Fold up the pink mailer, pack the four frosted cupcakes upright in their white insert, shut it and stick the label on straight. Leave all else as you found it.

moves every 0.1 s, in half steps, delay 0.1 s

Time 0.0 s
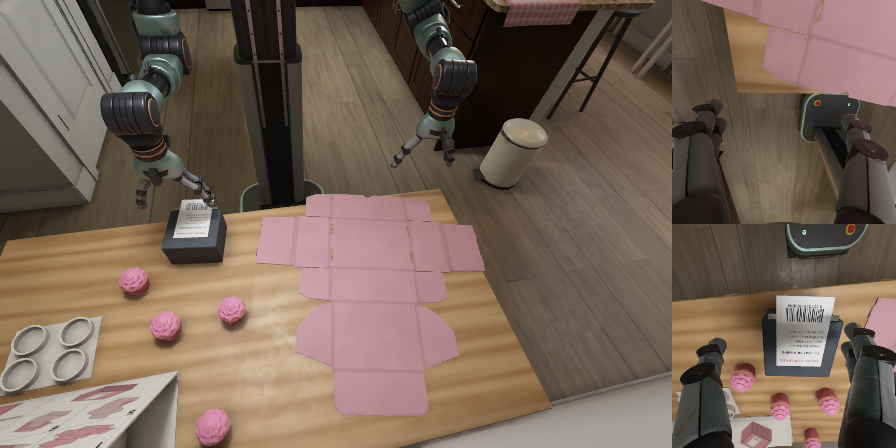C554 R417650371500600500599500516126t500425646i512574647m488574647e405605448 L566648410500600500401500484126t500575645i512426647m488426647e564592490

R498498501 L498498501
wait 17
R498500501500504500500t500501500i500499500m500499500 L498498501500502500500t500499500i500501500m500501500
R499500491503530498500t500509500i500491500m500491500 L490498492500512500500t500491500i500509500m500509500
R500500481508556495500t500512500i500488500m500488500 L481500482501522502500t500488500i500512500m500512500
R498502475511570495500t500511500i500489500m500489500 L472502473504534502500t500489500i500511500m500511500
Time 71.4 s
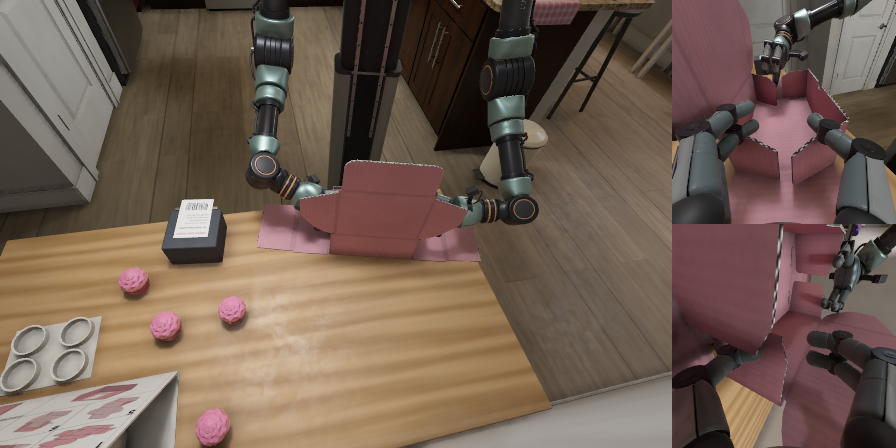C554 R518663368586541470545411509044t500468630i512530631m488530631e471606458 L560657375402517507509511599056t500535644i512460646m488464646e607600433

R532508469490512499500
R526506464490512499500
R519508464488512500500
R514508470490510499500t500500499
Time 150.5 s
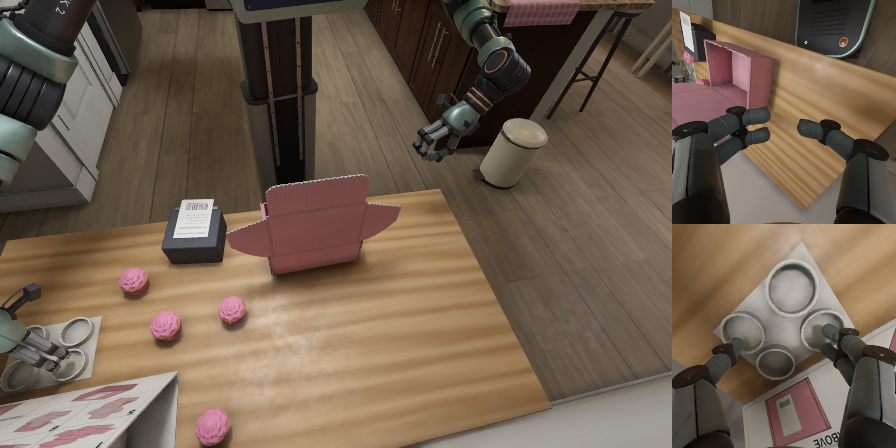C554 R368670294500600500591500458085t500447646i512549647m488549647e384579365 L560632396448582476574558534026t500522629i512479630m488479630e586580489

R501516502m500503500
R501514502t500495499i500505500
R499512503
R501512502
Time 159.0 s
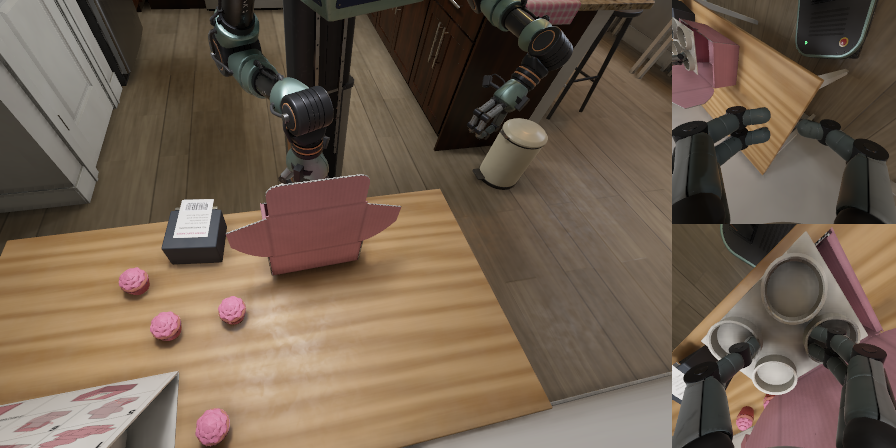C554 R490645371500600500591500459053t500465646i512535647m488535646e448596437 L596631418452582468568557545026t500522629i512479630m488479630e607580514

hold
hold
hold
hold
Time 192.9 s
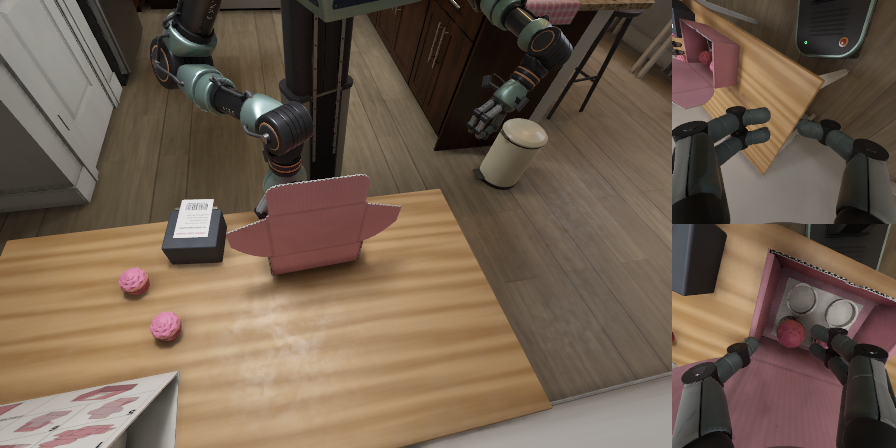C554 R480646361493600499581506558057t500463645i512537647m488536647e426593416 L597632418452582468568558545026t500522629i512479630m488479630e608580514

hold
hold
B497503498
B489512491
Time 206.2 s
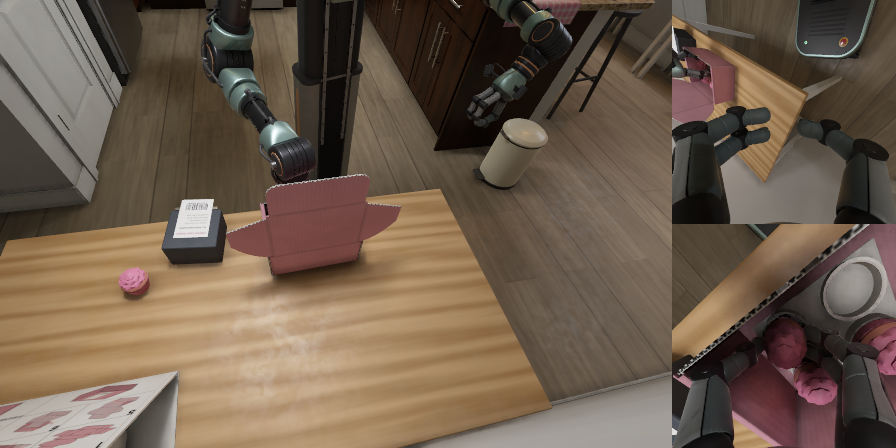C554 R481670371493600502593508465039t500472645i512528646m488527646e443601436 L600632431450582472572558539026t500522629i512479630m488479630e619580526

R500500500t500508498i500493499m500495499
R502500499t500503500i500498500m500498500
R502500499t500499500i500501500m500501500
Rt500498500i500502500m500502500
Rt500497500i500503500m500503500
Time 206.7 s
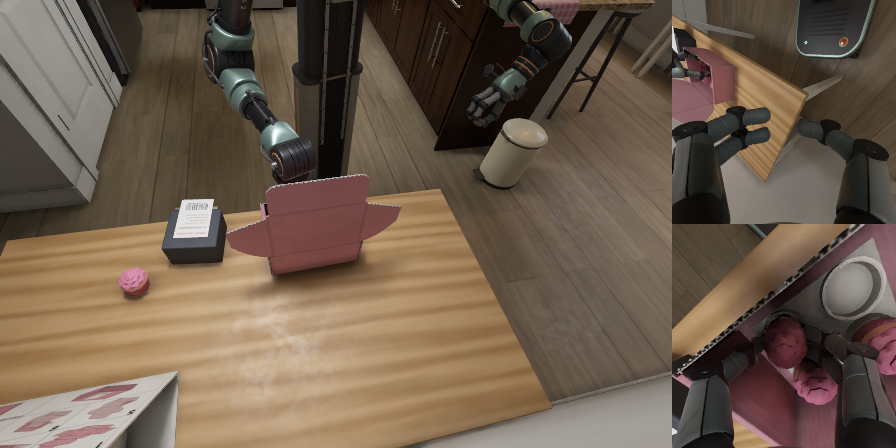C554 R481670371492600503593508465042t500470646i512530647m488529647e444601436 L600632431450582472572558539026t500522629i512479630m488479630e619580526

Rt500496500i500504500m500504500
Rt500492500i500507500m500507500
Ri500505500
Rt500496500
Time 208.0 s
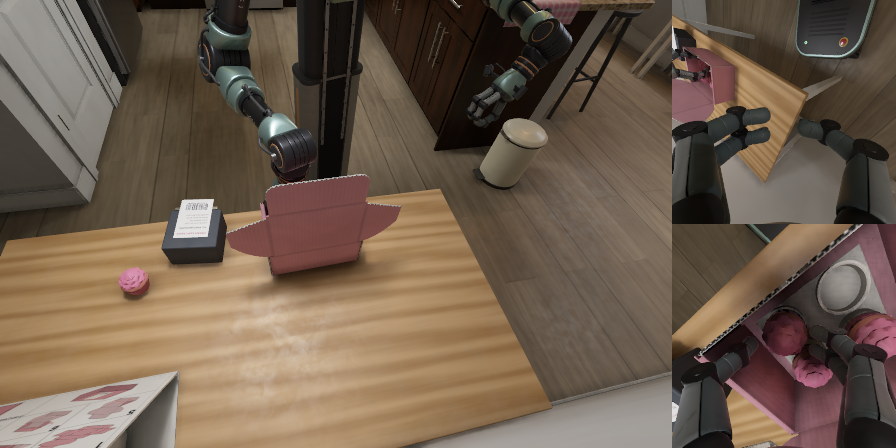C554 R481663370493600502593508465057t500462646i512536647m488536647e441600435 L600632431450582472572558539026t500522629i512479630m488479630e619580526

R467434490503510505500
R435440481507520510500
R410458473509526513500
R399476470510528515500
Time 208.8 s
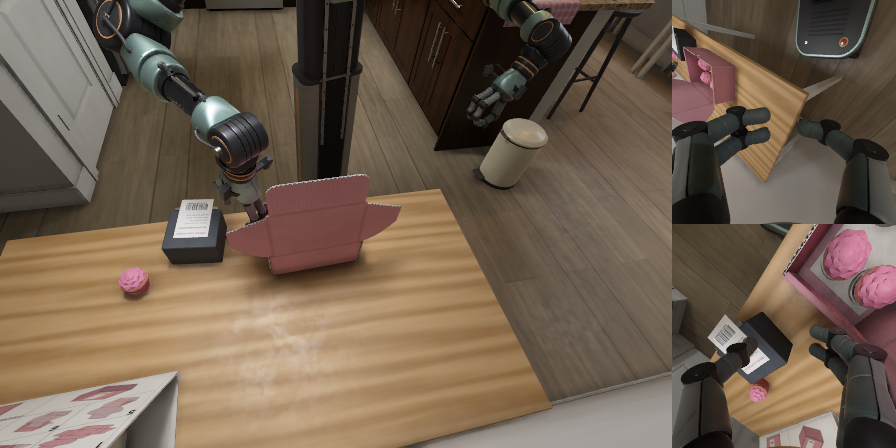C554 R449646361480597516576526440057t500462646i512536647m488536647e407569407 L600632431450582472572558539026t500522629i512479630m488479630e619580526

R402510449503532508500
R406510444501532504500
R407508442497532499500
R408506440493534497500
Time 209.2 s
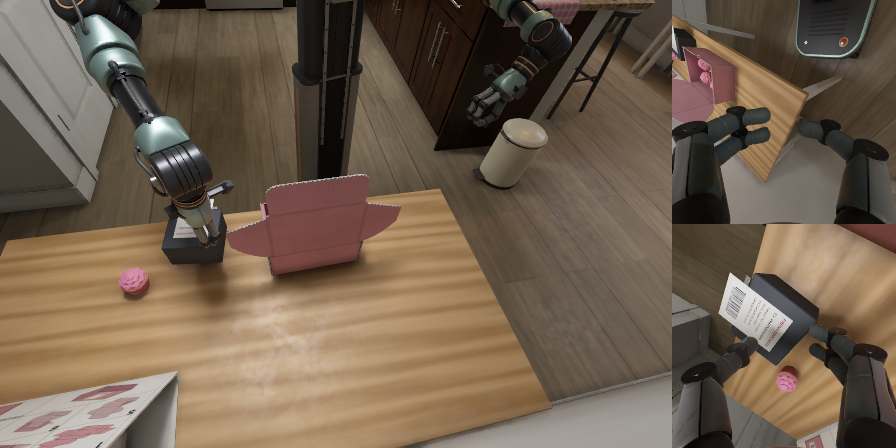C554 R429649350481595524558530425057t500462646i512536647m488536647e405561400 L600632431450582472572558539026t500522629i512479630m488479630e619580526

R408506443491534497500
R411508448487534494500
R413508452481532493500
R426506460478528493500
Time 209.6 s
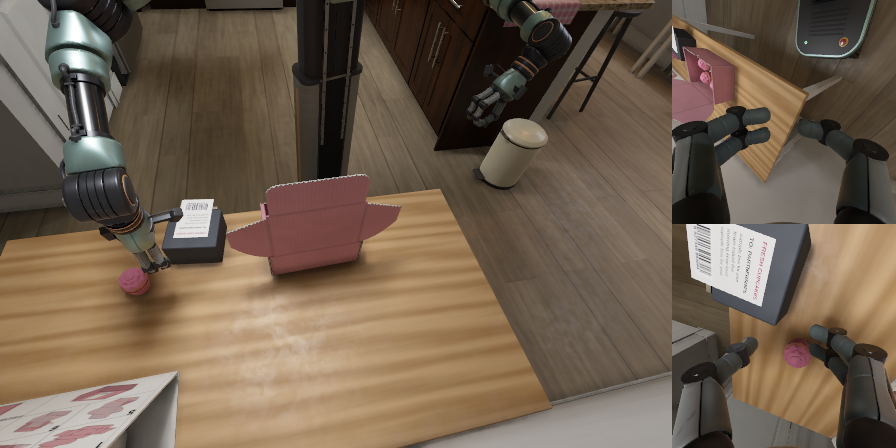C554 R411650339489597521540524412057t500462646i512536647m488536647e405558397 L600632431450582472572558539026t500522629i512479630m488479630e619580526

R438506471480524494500
R452504481480520494500
R473502491486512497500
hold
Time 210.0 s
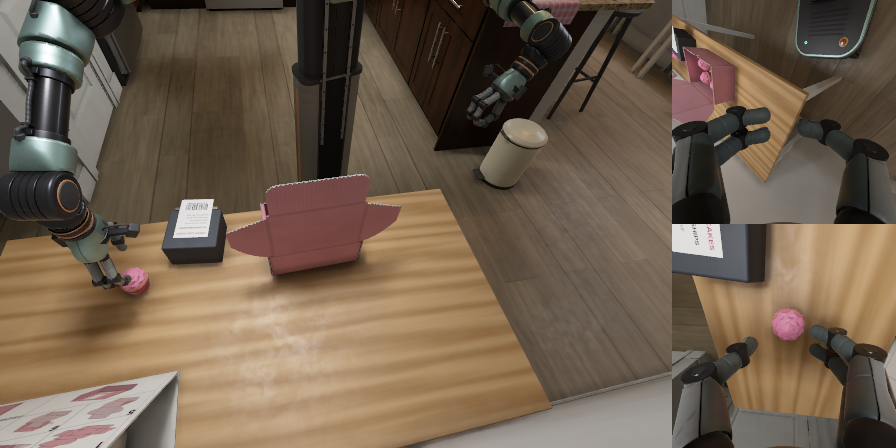C554 R398652332497600508523508403057t500462646i512536647m488536647e403554396 L600632431450582472572558539026t500522629i512479630m488479630e619580526

hold
hold
R499498503
R499498503
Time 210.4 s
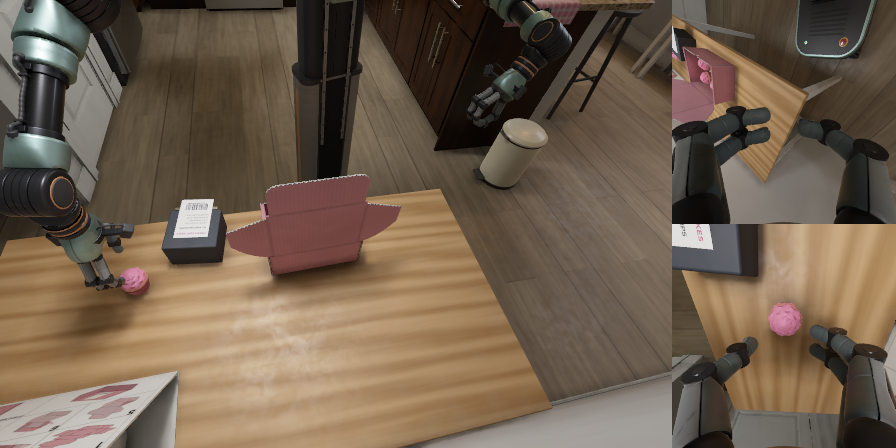C554 R397652331498600506522506403057t500462646i512536647m488536647e403553396 L600632431450582472572558539026t500522629i512479630m488479630e619580526

hold
R501498504
hold
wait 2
R499514503t500492500i500509500m500509500
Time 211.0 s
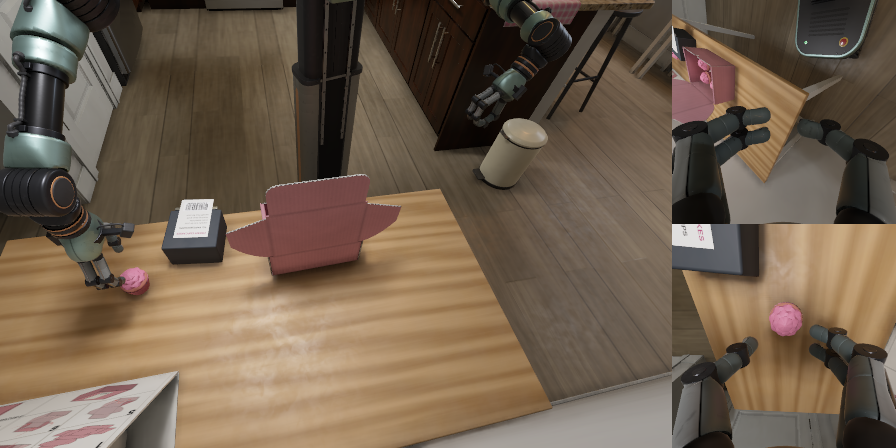C554 R396652331498600506522506403057t500462646i512536647m488536647e403553396 L600632431450582472572558539026t500522629i512479630m488479630e619580526

R501532504t500491500i500510500m500510500
R502540503
R499540503
R501538502
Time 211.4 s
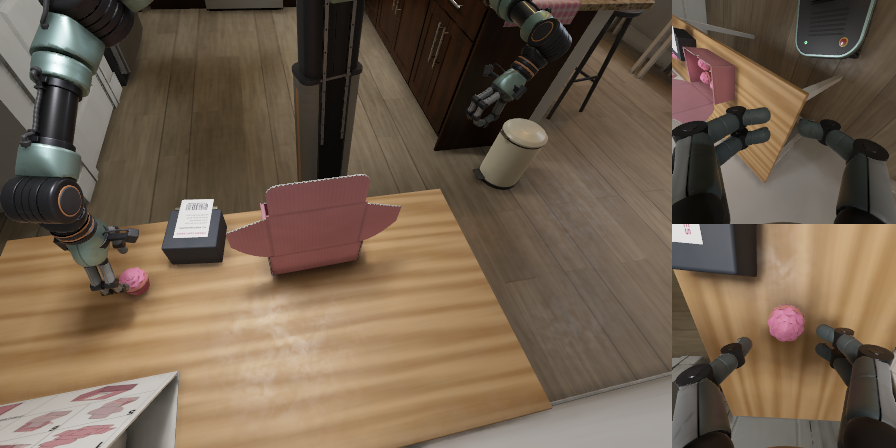C554 R396659332498600506522506403074t500454646i512545647m488545647e407563397 L600632431450582472572558539026t500522629i512479630m488479630e619580526

R502536503
R501534502
R499532503
R501528502
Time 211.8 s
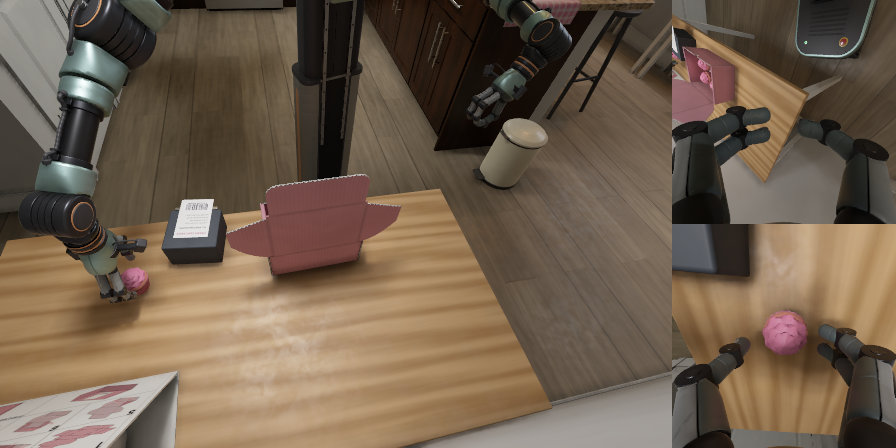C554 R396667332498600506522506403075t500453646i512545647m488546647e412569396 L600632431450582472572558539026t500522629i512479630m488479630e619580526

R501522502
R501510502
hold
hold
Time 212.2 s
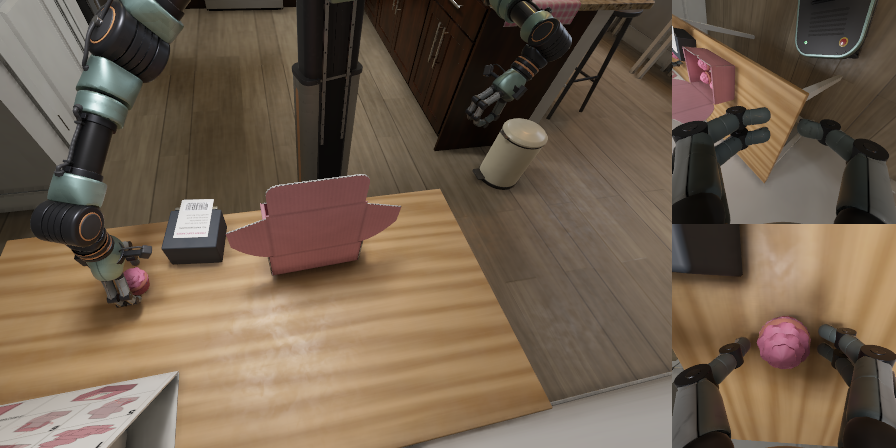C554 R397672332498600506522506403075t500453646i512546647m488546647e416573395 L600632431450582472572558539026t500522629i512479630m488479630e619580526

Rt500504500i500496500m500496500
Rt500512500i500488500m500488500
Rt500512500i500488500m500488500
Rt500512500i500488500m500488500
Rt500512500i500488500m500488500
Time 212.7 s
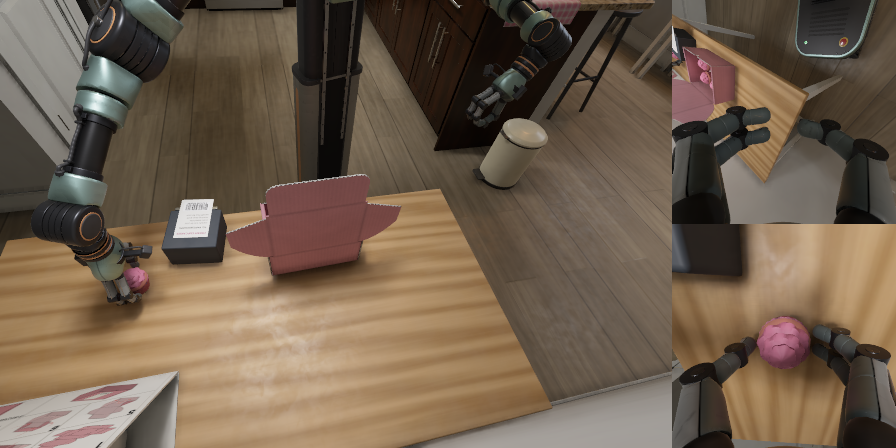C554 R397672332498600506522506403055t500464646i512536647m488536647e415573395 L600632431450582472572558539026t500522629i512479630m488479630e619580526

Rt500502500i500499500m500492500
Rt500504499i500497499m500499499
Rt500508497i500494498m500497498
Rt500512497i500492498m500495498
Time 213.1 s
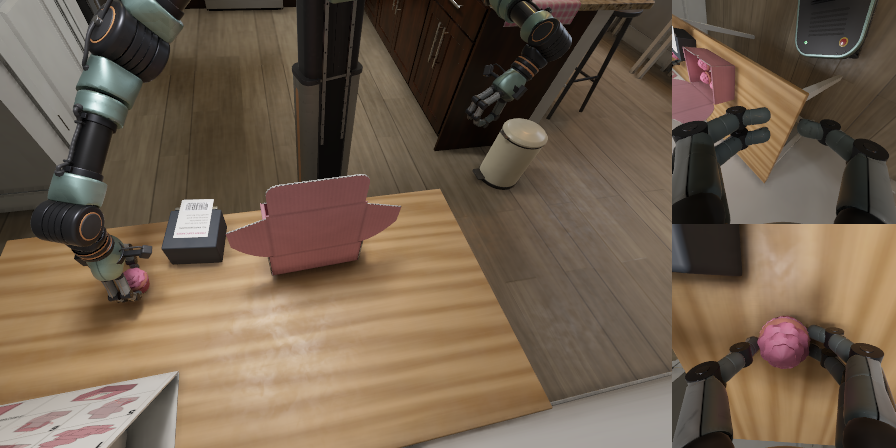C554 R397672332498600506522506403049t500466646i512533647m488532646e415573395 L600632431450582472572558539026t500522629i512479630m488479630e619580526

Rm500493499
Rt500511498i500490499m500491499
hold
Rt500511498
hold
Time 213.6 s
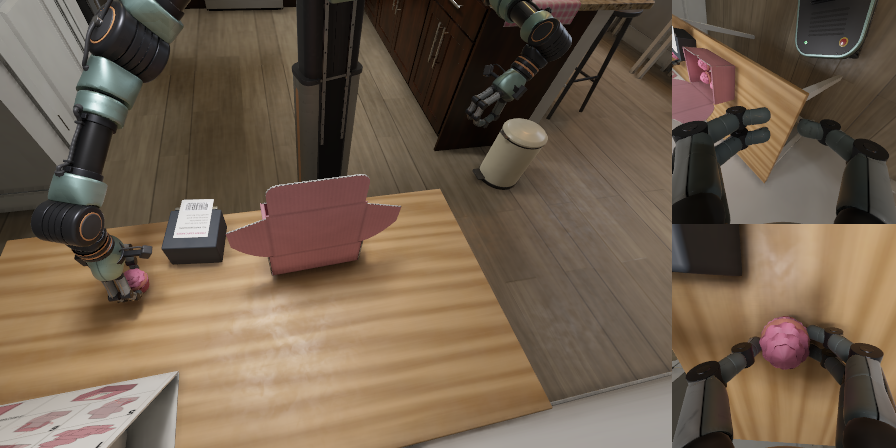C554 R397672332498600506522506403045t500468645i512531647m488531646e415573395 L600632431450582472572558539026t500522629i512479630m488479630e619580526

hold
hold
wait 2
R501486502t500511498i500490498m500491499
R498472501
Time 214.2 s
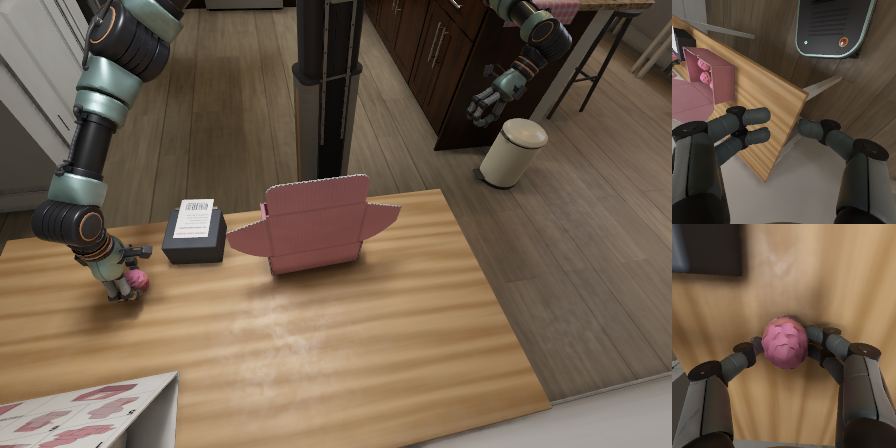C554 R397671332498600506522506403042t500470645i512530647m488530646e415573395 L600632431450582472572558539026t500522629i512479630m488479630e619580526

R497458502
R499450503
R508438504505502504500
R522426507513506508500
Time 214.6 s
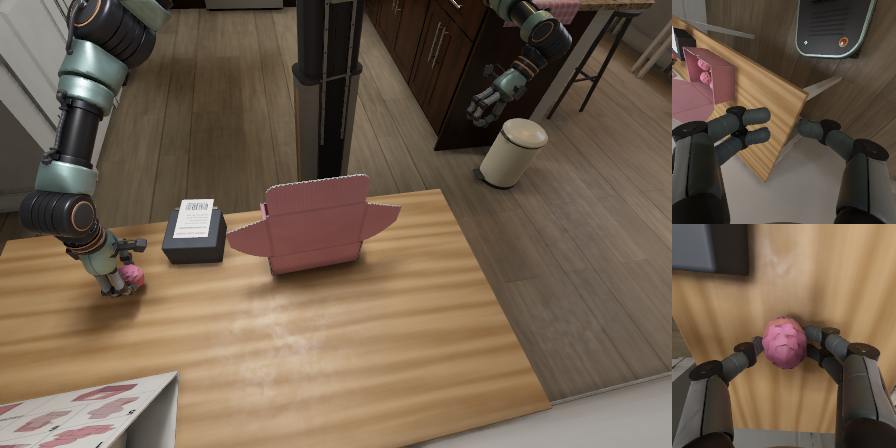C554 R396663332497600506522507403041t500471645i512529646m488528647e408564397 L600632431450582472572558539026t500522629i512479630m488479630e619580526

R547424517522514515500
R571428528525518520500
R583442539520520520500
R591456551514520517500
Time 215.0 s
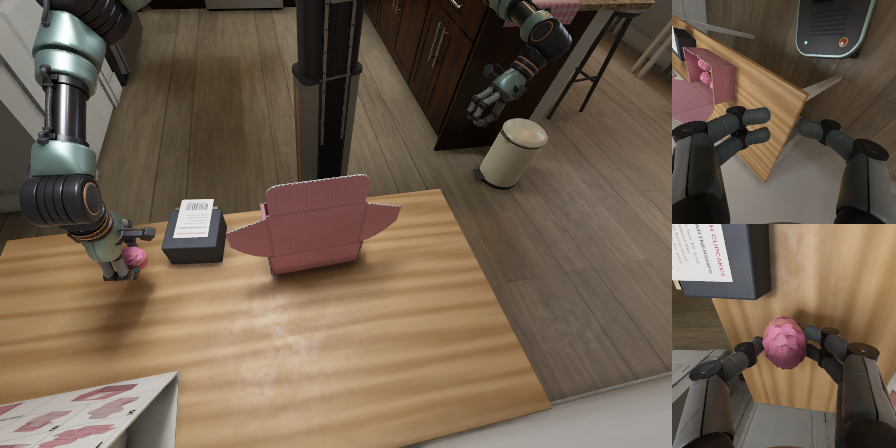C554 R406649335488597519512521403040t500471645i512528646m488528647e405558395 L600632431450582472572557539026t500522629i512479630m488479630e619580526

R593470558509520513500
R593478561502520511500
R595484565498520508500
R594486563496520505500
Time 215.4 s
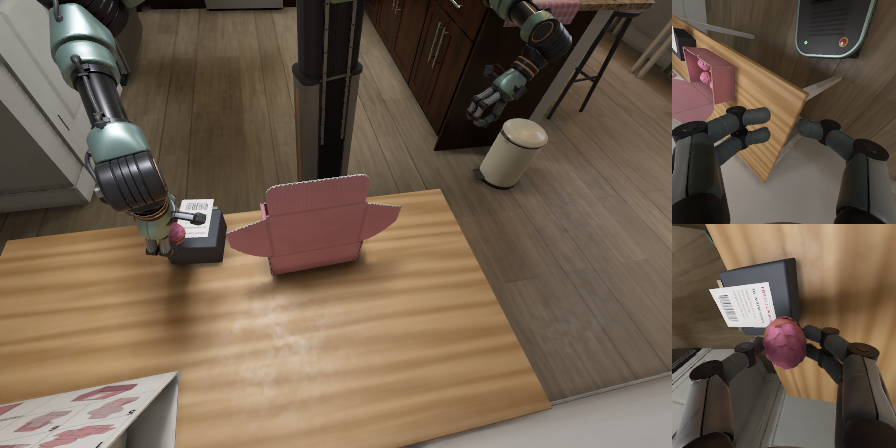C554 R425642347481594528495527404040t500471645i512528646m488528647e404557396 L600632431450582472572558539026t500522629i512479630m488479630e619580526

R598490562491522501500
R597492556490524499500
R603494552488526496500
R604496542484526494500
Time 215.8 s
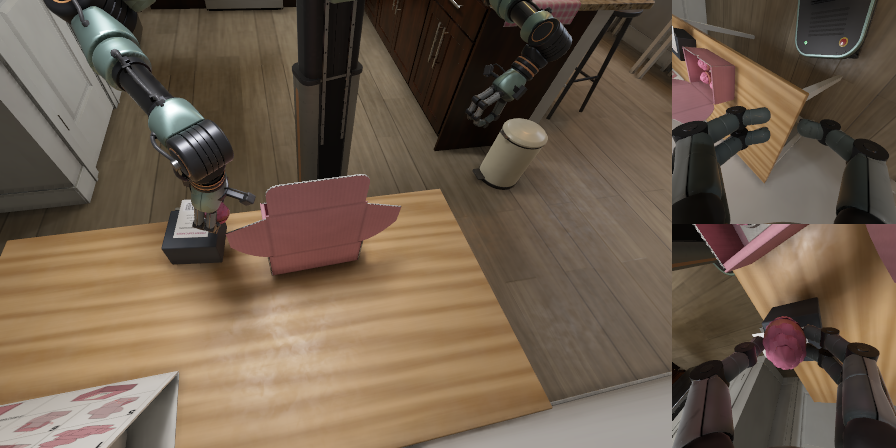C554 R446640359482595525479521405039t500471645i512528646m488528647e405563401 L600632431450582472572558539026t500522629i512479630m488479630e619580526

R605500539485526491500
R608504537483530489500
R606510534485532488500
R607514532485532488500
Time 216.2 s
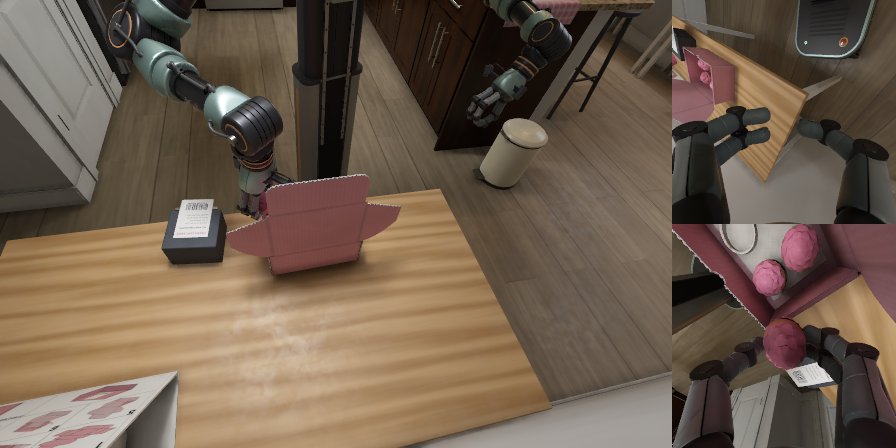C554 R472641368494599515458511410039t500471645i512528646m488528647e422588417 L600632431450582472572557539026t500522629i512479630m488479630e619580526

R599518531486530490500
R591522529490530492500
R577526526493528497500
R559526521496522498500
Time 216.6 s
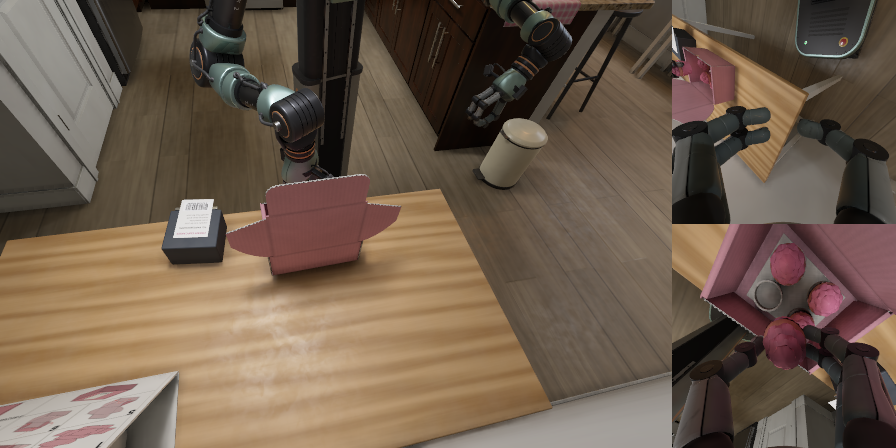C554 R491645373502600507441507420039t500471645i512528646m488528647e443601431 L600632431450582472572558539026t500522629i512479630m488479630e619580526

R539530513497514499500
R519532507
R505520504
R498506501
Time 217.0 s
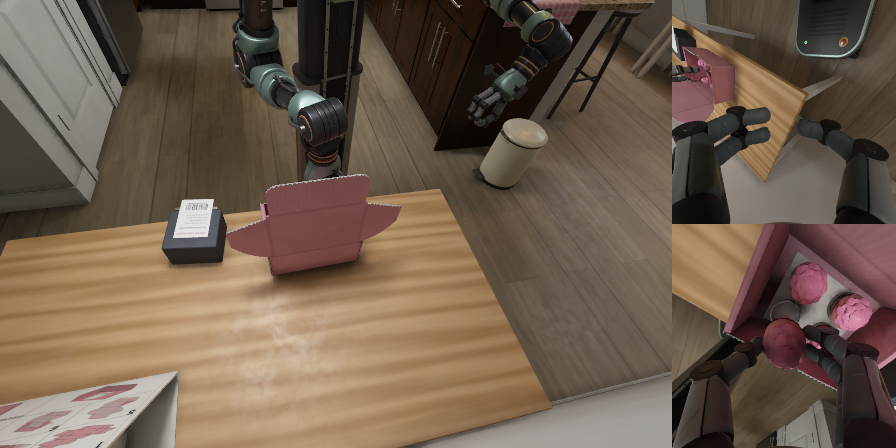C554 R501651376503600505433506426039t500471645i512528646m488528647e460604441 L600632431450582472572558539026t500522629i512479630m488479630e619580526

hold
hold
hold
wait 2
R497500499
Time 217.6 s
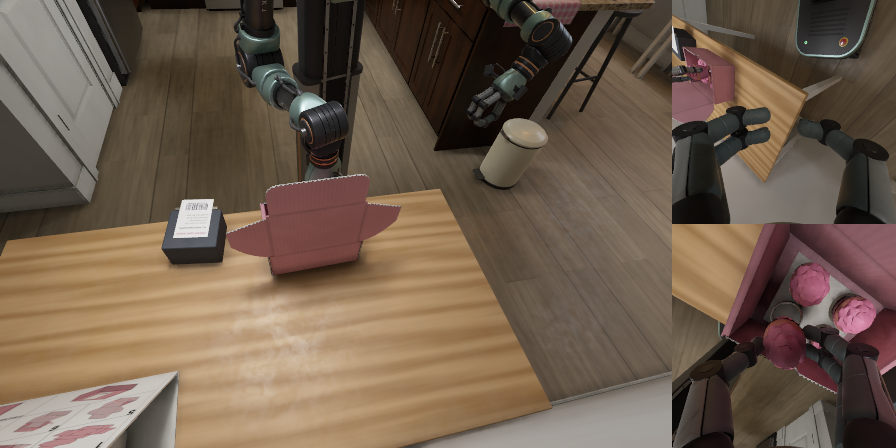C554 R501652376503600505433506426039t500471645i512528646m488528647e460604441 L600632431450582472572558539026t500522629i512479630m488479630e619580526

hold
R497498499
hold
hold
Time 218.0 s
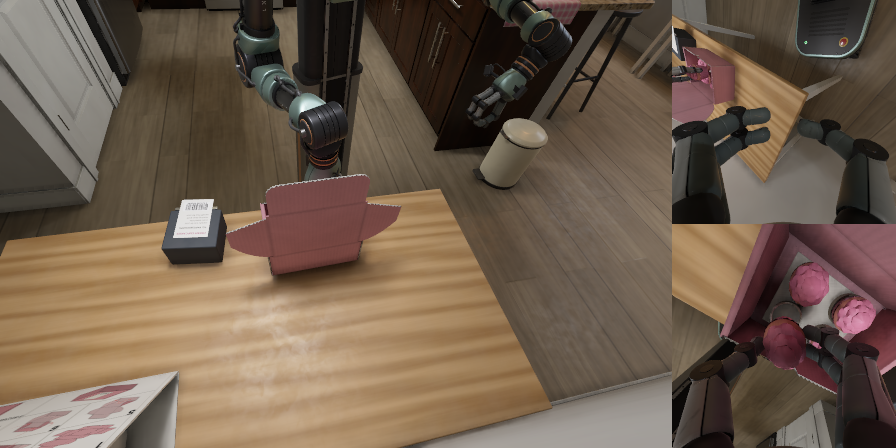C554 R501652376503600505433506426039t500471645i512528646m488528647e460604441 L600632431450582472572558539026t500522629i512479630m488479630e619580526

R498514501
R499528503
R501538504
R499538503
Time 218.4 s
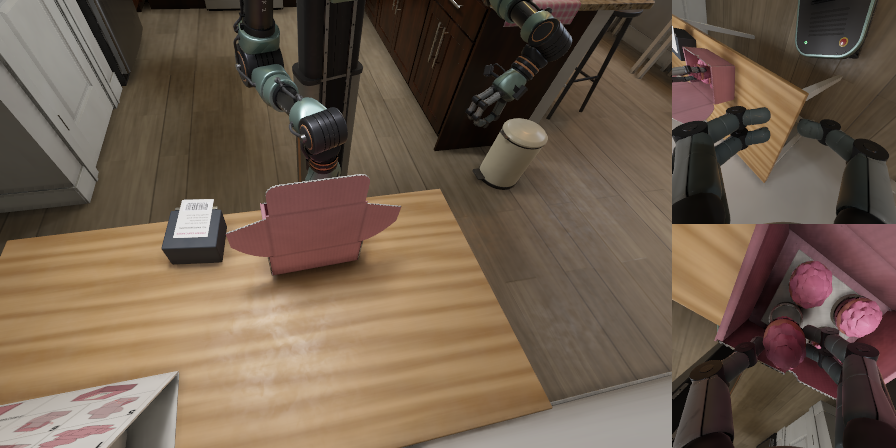C554 R501657376503600505433506426039t500471645i512528646m488528647e461604442 L600632431450582472572558539026t500522629i512479630m488479630e619580526

R499538503
R498532501
R498526501
R498520501
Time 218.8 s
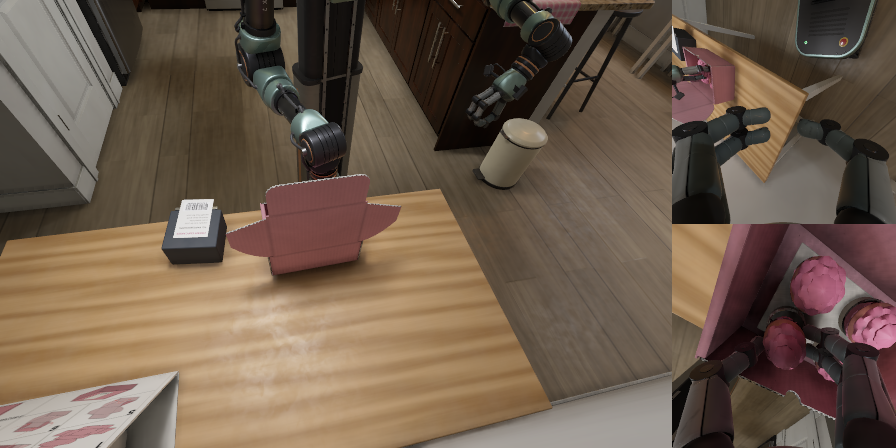C554 R501664376503600505433506426039t500471645i512528646m488528647e461604442 L600632431450582472572558539026t500522629i512479630m488479630e619580526

R498518501
R498516501
R498516501
R498514501
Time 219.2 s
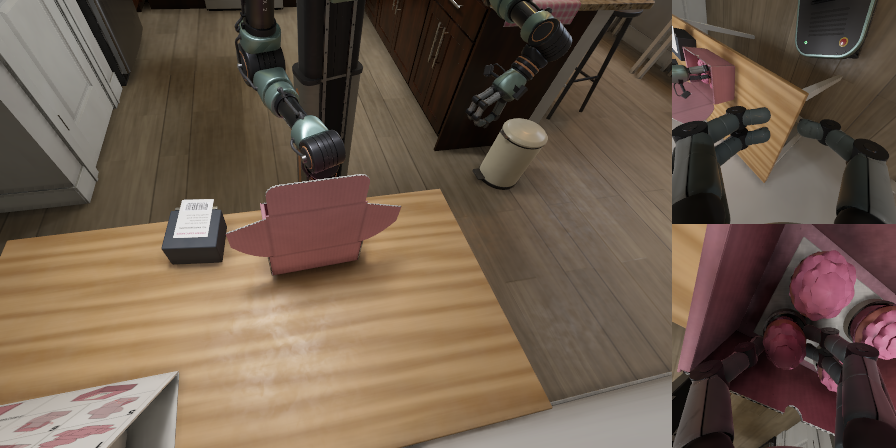C554 R501669376503600505433506426039t500471645i512528646m488528647e461604442 L600632431450582472572558539026t500522629i512479630m488479630e619580526

hold
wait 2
Li500500501m500500501
Lt500506506i500494506m500494506
Lt500521515i500478515m500478515
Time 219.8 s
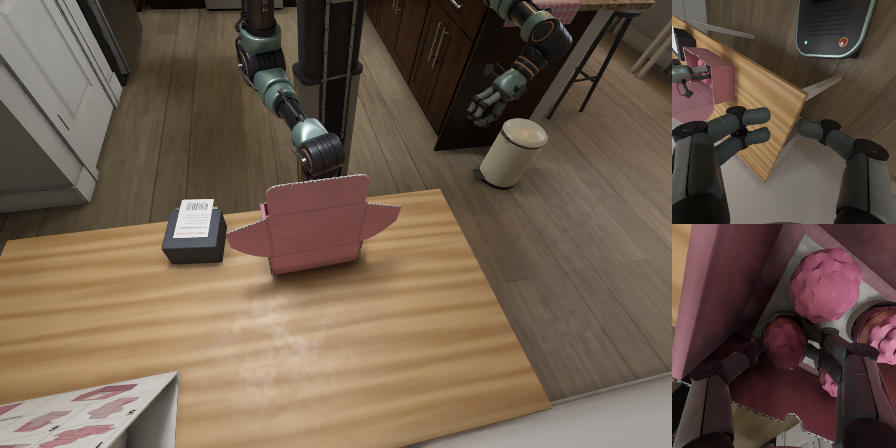C554 R501670376503600505433506426039t500471645i512528646m488528646e461604442 L600632431450582472572558539026t500522629i512479630m488479630e619580526

Lt500536517i500459516m500460516
Lt500542511i500455510m500455510
Lm500468502
Lt500520498i500484498m500484498
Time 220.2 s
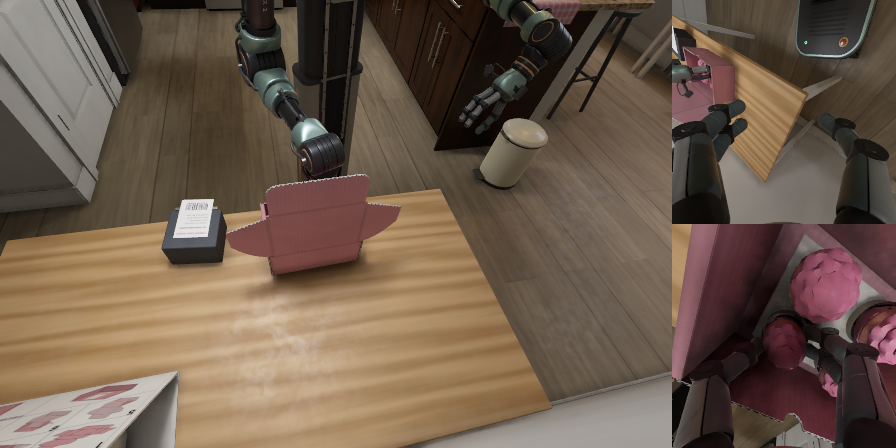C554 R501670376503600505433506426039t500471645i512528646m488528646e461604442 L600632431450582472572558539109t500562648i512435648m488435648e619580526

Li500495499
hold
Rt500507498i500495499m500494499 L498498501500498500500t500496500i500504500m500504500
R497500499t500502500i500498500m500498500 L500494493507488503500t500488500i500512500m500512500
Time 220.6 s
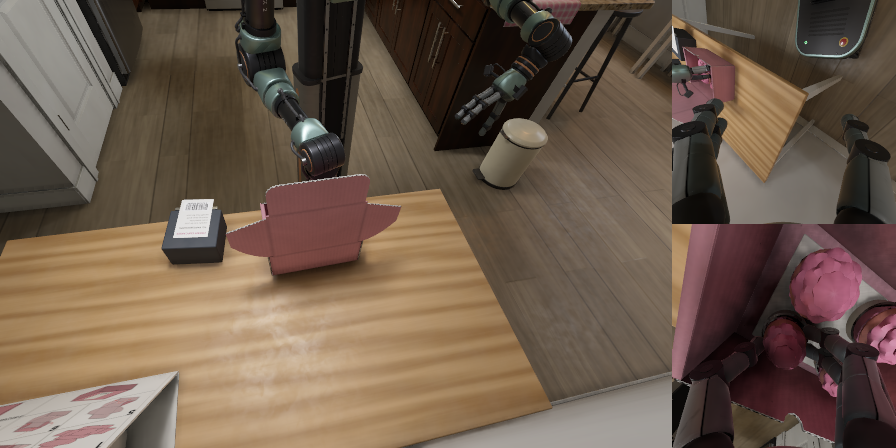C554 R501670376503600505433506426039t500471645i512528646m488528647e461604442 L600632431450582472572558539126t500574646i512426647m488426647e619580526

R496500498t500499500i500501500m500501500 L501490487516478506500t500488500m500512500
Rt500498500i500502500m500502500 L502488482519472507500t500490499i500510499m500511499
R497498499t500497500i500503500m500504500 L502486482519470507500t500493500i500511500m500511500
R498490501t500496500i500504500m500504500 L502486482519470507500t500495500i500511500m500512500
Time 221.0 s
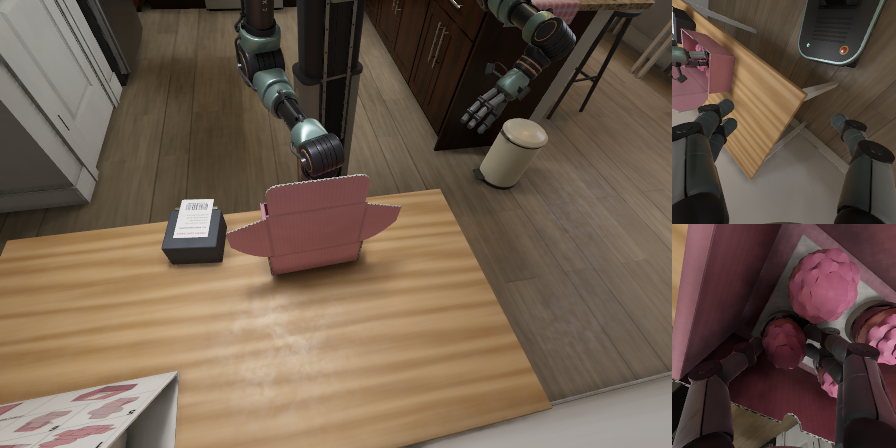C554 R501670376503600505433506426043t500469646i512530647m488530647e461604442 L601630428451583473561555557103t500561646i512440647m488441647e617584522

R498482501t500493500i500506500m500506500 L502488482519472507500t500495500i500512500m500512500
R498472501 L501488483519472507500t500494500i500511500m500512500
R498464501t500497500 L502486482519470507500t500493500i500512500m500512500
R498460501m500502500 L503486483517470508500t500492500i500512500m500512500
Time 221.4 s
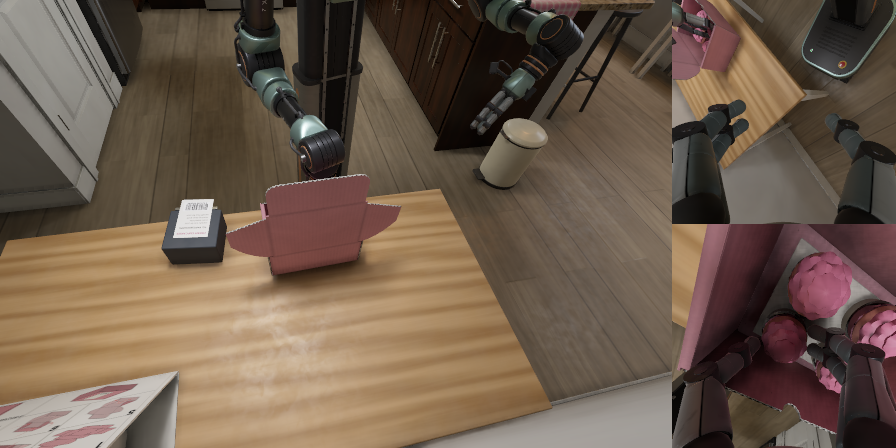C554 R501665376503600505433506426055t500463646i512535647m488535647e460604442 L602628424452584474544548576083t500554646i512454647m488455647e614589516

R498458501i500501500 L502488484517472508500t500491500i500512500m500512500
R498446501 L503488483518472505500t500491500i500512500m500512500
R500438500501496497500 L502488482518472505500t500491500i500512500m500512500
R503442501500478488500 L502488482518470505500t500491500i500512500m500512500
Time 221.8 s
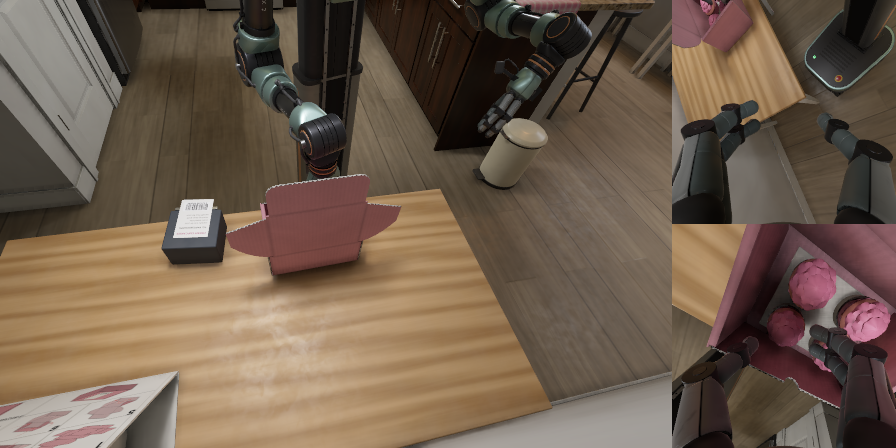C554 R501657376503600505433506426056t500463646i512536647m488536647e460604442 L603626421453585475526540588062t500545646i512466647m488467647e613592512

R504452502497458481500 L501488483516470506500t500489500i500511500m500505500
R504462502496448476500 L501486483516470506500t500488500i500505500m500505500
R507470503494446476500 L502486484516470506500t500487500i500504500m500504500
R508468502494444476500 L503486483518470505500i500501500m500501500
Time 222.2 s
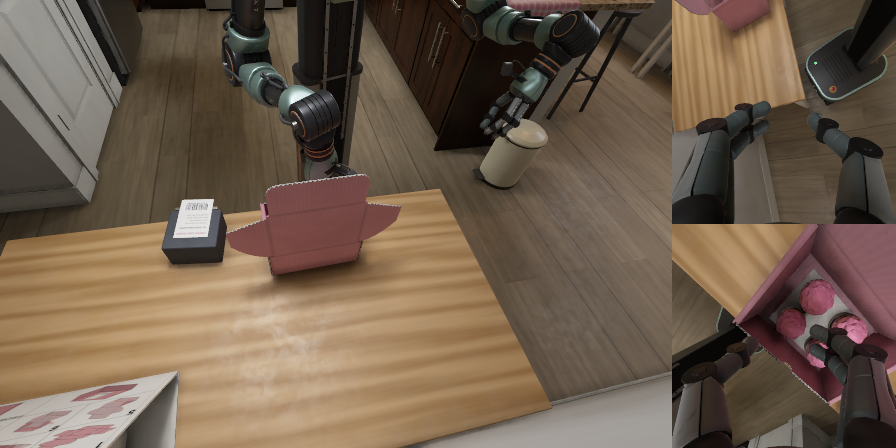C554 R502646376514599505455511411056t500463646i512536647m488536647e452603438 L604623417455586476504529596039t500533646i512478647m488477647e611595505

R513460501494446476500 L503488483518470505500t500493498i500507498m500507498
R516452502495446477500 L502488482516470506500t500496500i500501500m500501500
R519444500495446477500 L502488484516470506500t500492498i500505499m500505499
R521438499494446476500 L502488484516472506500t500486495i500509497m500509497
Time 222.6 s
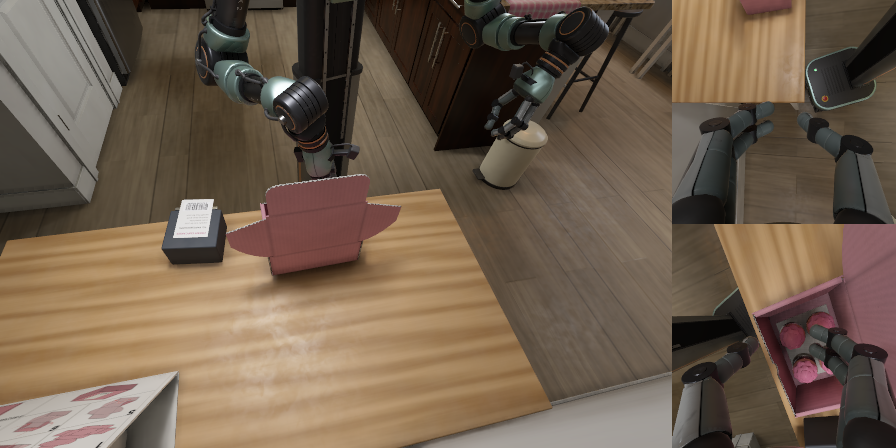C554 R505638376528596509497510401056t500463646i512536647m488536647e440600431 L604621413456587477480516597024t500523645i512482646m488482646e609598498

R523434499495448474500 L503486483515470505500t500499500i500498500m500498500
R523436499497452478500 L503486483515470505500t500504502m500496501
R522444500498460482500 L503488486515472505500
R513466501500476488500 L502492492509482503500i500497501
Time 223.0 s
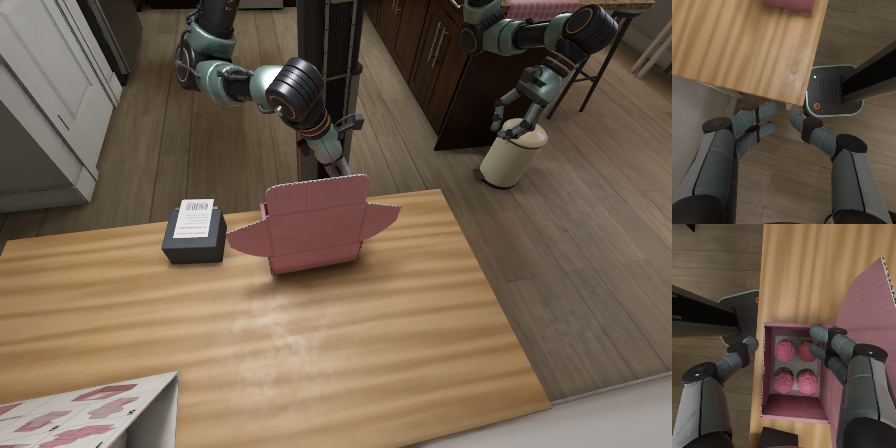C554 R511623375540590519539503408056t500463646i512536647m488536647e435597416 L605618408458588478457502590020t500519645i512482646m488482646e607600489

R504488502499492496500
hold
L498498504500500500500
hold
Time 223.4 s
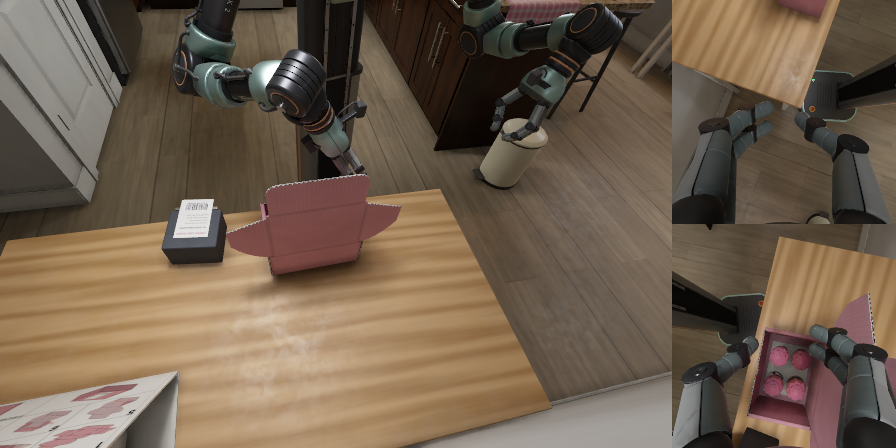C554 R512620375541588522546501411056t500463646i512536647m488536647e435596415 L606618408459588478452499588023t500521646i512480646m488480646e607600489

B500499499
B498492494
B494480484
B490466472
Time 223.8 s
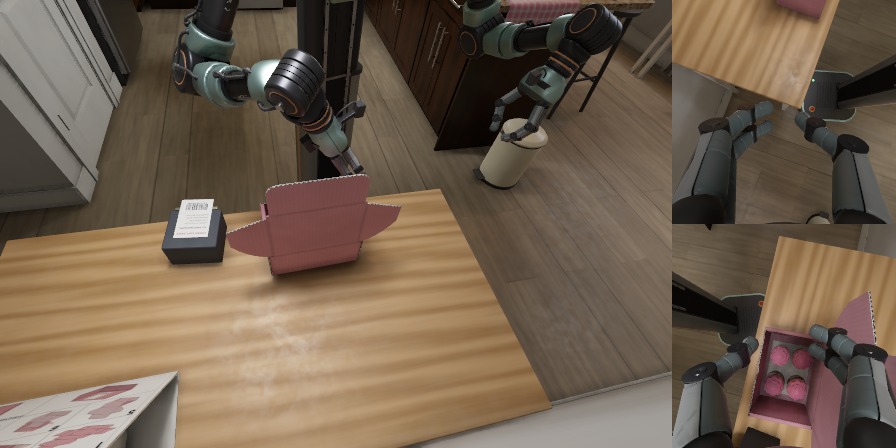C554 R510620375541589521544501410056t500463646i512536647m488536647e430596416 L604618406458588479453499588024t500521646i512480646m488480646e603600486

B487453462
B485446456
B484443454
B483444454
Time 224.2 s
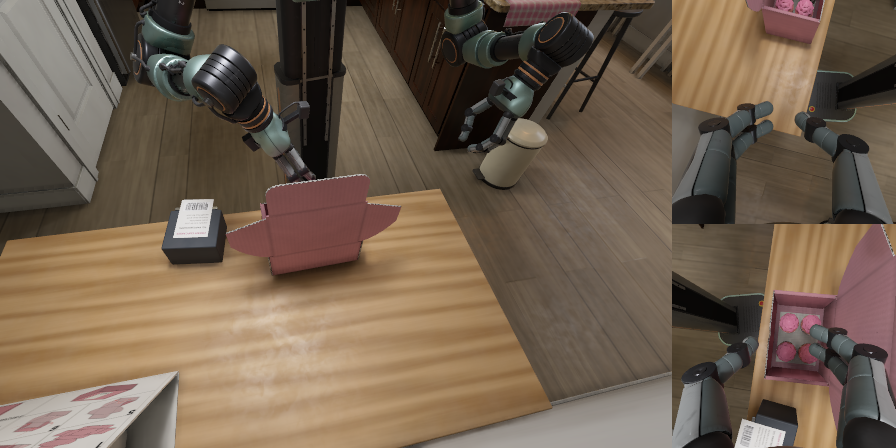C554 R482620373543588517535501406056t500463646i512536647m488536647e409596420 L578618394456588483462499592024t500521646i512480646m488480646e588600474

B485451459
B488460465
B493472476
B496485488
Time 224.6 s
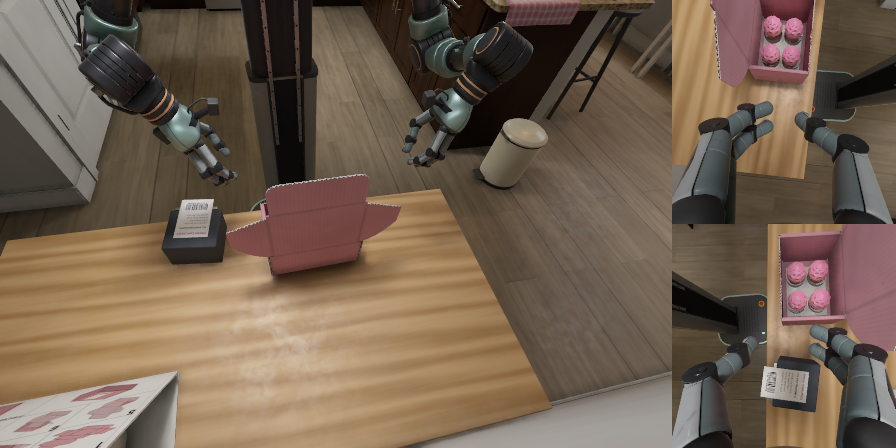C554 R447620373546588512523501403056t500463646i512536647m488536647e382596430 L545617383455589488474499596024t500521646i512480646m488480646e566600461

hold
hold
hold
hold
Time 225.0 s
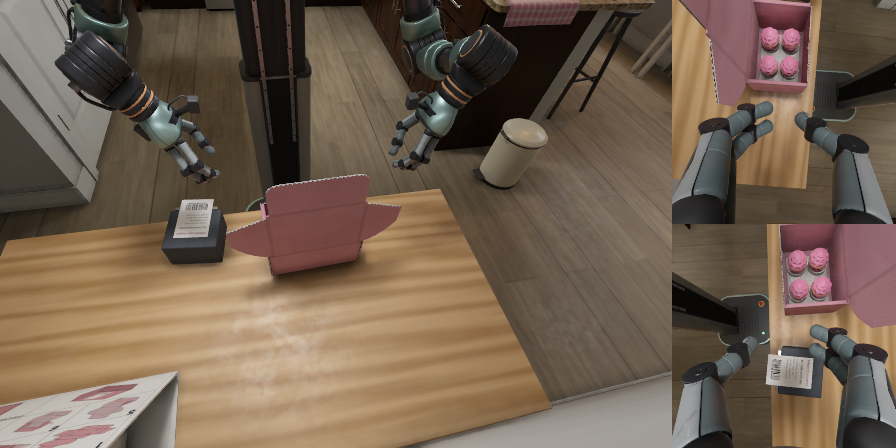C554 R442620374546588511521501402056t500463646i512536647m488536647e378597431 L541618381454588489476499597024t500521646i512480646m488480646e562600459

hold
hold
hold
hold
